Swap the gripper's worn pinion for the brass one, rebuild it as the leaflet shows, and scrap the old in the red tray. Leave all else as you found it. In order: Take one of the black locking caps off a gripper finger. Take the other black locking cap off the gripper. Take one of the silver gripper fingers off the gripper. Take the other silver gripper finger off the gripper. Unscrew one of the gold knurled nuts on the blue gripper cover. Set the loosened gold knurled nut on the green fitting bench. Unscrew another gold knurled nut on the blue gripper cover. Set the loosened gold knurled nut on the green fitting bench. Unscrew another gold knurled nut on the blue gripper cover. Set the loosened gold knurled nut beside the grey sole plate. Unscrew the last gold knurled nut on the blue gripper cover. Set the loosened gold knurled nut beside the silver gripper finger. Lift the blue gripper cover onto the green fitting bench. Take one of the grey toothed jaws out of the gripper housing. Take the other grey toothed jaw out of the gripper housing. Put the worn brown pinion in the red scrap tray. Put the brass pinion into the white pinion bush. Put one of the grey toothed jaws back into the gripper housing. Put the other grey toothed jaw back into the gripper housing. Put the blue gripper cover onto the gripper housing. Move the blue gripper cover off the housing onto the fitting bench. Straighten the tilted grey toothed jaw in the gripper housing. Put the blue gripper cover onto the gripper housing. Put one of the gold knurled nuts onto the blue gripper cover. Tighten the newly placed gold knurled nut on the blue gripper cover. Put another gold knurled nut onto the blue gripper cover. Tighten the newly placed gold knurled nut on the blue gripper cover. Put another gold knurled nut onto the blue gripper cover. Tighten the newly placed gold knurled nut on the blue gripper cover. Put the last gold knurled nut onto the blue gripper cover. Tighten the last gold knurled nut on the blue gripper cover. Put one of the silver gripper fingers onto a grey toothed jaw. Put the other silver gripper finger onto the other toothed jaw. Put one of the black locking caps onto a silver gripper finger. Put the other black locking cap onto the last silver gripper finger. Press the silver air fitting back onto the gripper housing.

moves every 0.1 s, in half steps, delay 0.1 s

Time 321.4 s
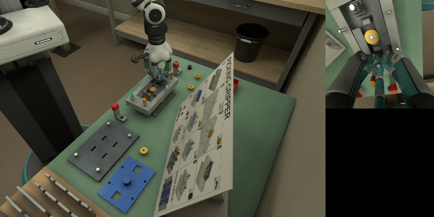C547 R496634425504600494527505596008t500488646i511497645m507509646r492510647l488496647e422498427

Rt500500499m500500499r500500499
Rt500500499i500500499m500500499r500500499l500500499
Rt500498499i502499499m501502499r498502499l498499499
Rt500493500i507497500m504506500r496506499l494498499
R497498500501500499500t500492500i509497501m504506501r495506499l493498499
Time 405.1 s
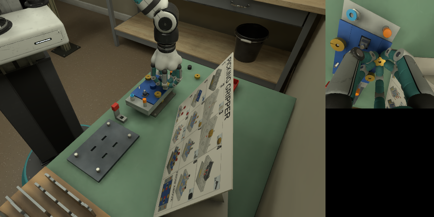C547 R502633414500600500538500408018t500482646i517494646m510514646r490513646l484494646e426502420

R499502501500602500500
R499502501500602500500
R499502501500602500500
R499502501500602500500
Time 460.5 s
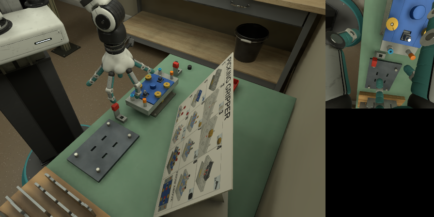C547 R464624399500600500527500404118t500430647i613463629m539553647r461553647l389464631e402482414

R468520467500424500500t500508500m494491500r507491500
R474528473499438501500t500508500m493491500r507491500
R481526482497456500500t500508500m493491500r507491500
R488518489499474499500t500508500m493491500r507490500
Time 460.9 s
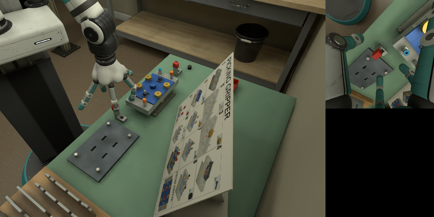C547 R457629391499600500579501438092t500441647i613463629m531542647r470541647l389464631e402482410

R491508495500488500500t500508500m493490500r507490500
Rt500509499m493490499r507490499
Rt500510499m493490499r507490499
R499498501t500511500m493490500r507490500
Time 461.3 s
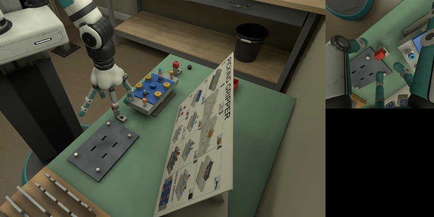C547 R456631390499600500584500445067t500451647i613463629m523531647r478530647l389464631e403483409

Rt500511500m493490500r507490500
Rt500511500m493490500r507491500
Rt500511500m496495500r503496500
Rt500511500m497496500r503496500
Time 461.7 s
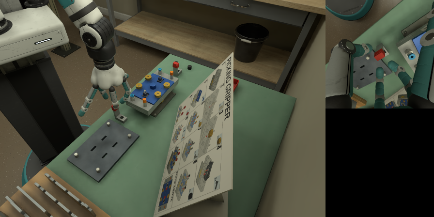C547 R456631390499600500584500445040t500464646i613463629m515520647r486519647l389464631e403483409

Rt500512500
Rt500501499m498497499r502497499
Rt500505497i498501502m495494497r504494497l500500499
Rt500502500i499500500m499499500r500500499l498499498
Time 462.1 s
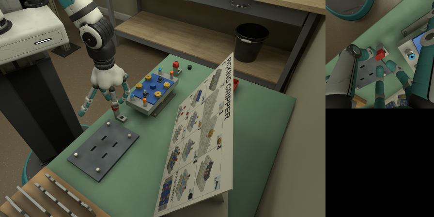C547 R456631390499600500584500445029t500474646i613463629m513517647r488517647l389464631e403483409

Rt500503501r499501500
Rt500501502i501500499
Rt500500499m500500499r501500500
Rt500507497i499501502m496495497r504495498l501500501
Rt500502500i500499500m501501500r500501501l499500499
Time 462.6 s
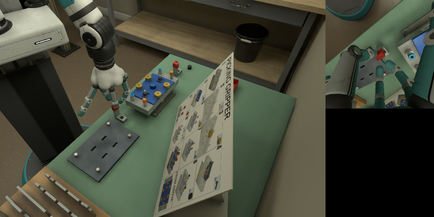C547 R456631390499600500584500445026t500477646i613464629m512516647r488516646l388464630e403483409

Ri500499500
Ri500500499
Rl498499498
Ri501500499
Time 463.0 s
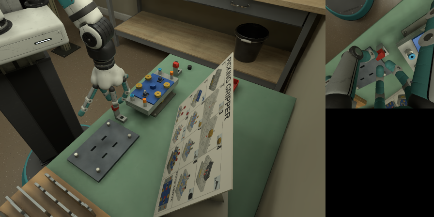C547 R456631390499600500584500445025t500479646i612463630m512516646r489517646l389464631e403483409

hold
R497500500l499500499
R497512500
R499530499
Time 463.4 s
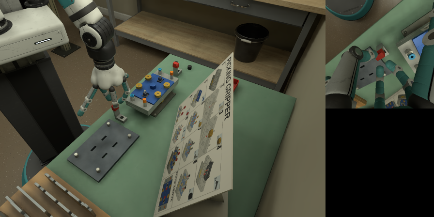C547 R456631390499600500584500445026t500479646i613463628m512517646r488517647l387463629e403484409

R499542499
R497546500t500501500r500499500
R497538500
R496524502t500504498i498501502m498497498r502497498l499500499
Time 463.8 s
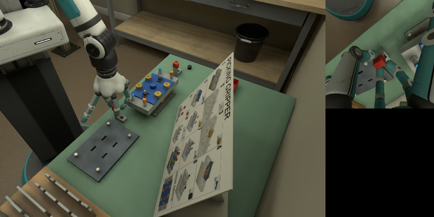C547 R456640390499600500584501445025t500479646i613463629m512517646r488517647l389464631e409488407

R496510502t500502500i499500500m499498500r501498500l498499498
R497502500t500504500m498497500r503496500
Ri501500499l498499498
Rt500504500m498497500r503496500
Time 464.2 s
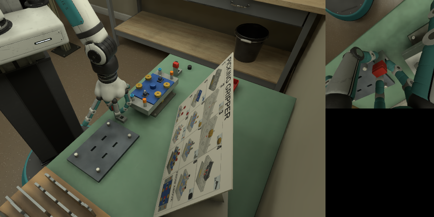C547 R456644390499600500584501445020t500482646i611464630m511515646r489515646l388464630e412491406

Rt500504500m497497500r503496500
Rt500504500m497497500r503496500
Rt500504500m497497500r503496500
Rt500504500m497496500r503495499
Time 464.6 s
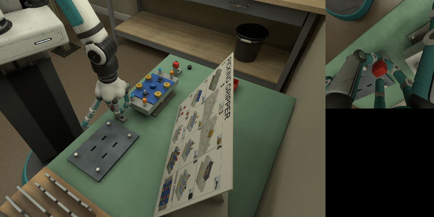C547 R456644390499600500584500445011t500487646i613463629m509512646r493510647l388463630e412491406

Rt500499500m497496500r501499499
Rm497496500
Rm496495499
Rt500505498i499500501m498497498r503496498
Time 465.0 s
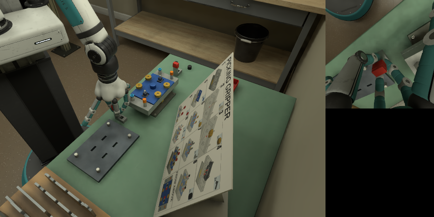C547 R456644390500600500584500445008t500487647i613464629m507510647r493509647l388463630e412491406

Rt500509496i496501504m496495495r506493496l502501502
Rt500513494i494502505m494492493r508491494l506502505
Ri494502505l508502507
Ri494502505r507491494
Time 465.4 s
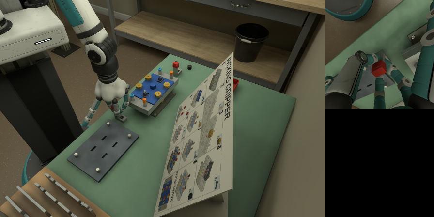C547 R456644390499600500584500445006t500488646i611464630m506508647r493508647l388464630e412491406

Rt500510494i494502505l506502505
Ri494502505l506502504
Ri494502504
R497488500i494502504l503501502
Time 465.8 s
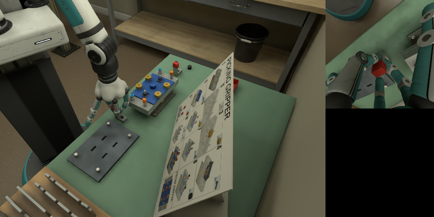C547 R456644390499600500584500445005t500489646i604466637m506508647r494508647l396466637e412491406

R499474501500502500500i494502504l505502503
R506448505500516500500i493502504l506502504
R516424512500532500500
R526404519500544500500
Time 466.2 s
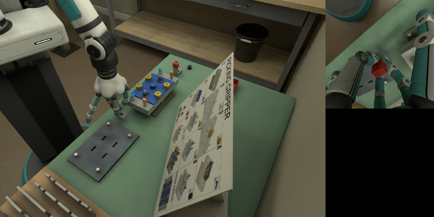C547 R457640390499600500582501443005t500489646i597469641m506508647r494508647l402468641e408487407

R533394523500554500500i497501501r507491493
R539394523500562500500
R542402526500568500500i497501501m493493494
R546434527501572499500
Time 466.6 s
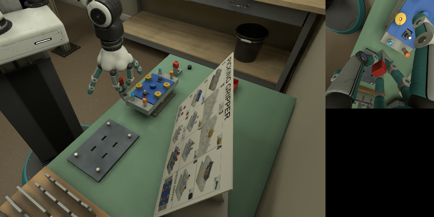C547 R463618395500600500556500417005t500489646i592470644m506508647r494508647l406469643e397479414

R548476528501576499500
R549512530501580501500
R549530530501580501500
R542534526500570500500
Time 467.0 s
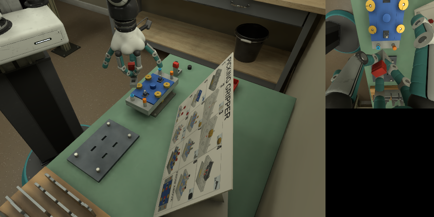C547 R476609402500600500494500400005t500489646i590471645m506508646r494508646l406469643e399480417

R533530523500558497500
R523520516500542497500
R514512511500528500500
R506504505500514500500m493493495r508491493
